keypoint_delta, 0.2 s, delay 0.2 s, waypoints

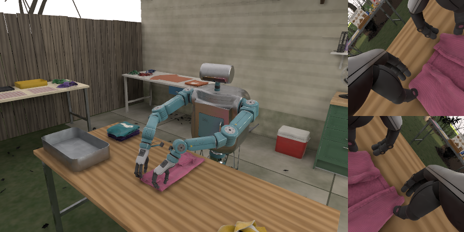R -159 735 1071, 0 100 2, -39 2 -92, 36, tips 15 21 124, 21 72 125, 4 72 126. L -52 736 985, 1 100 1, 84 -2 55, 31, tips 16 -24 124, 21 -70 125, 4 -71 125. Base. Camera 1576, 1 34 94, 100 -2 0

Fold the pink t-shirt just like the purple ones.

R499522495503498507500500498t499500500i500500500m500500500 L495522498508500505500502500t500501500i500499501m500499500 B500500500
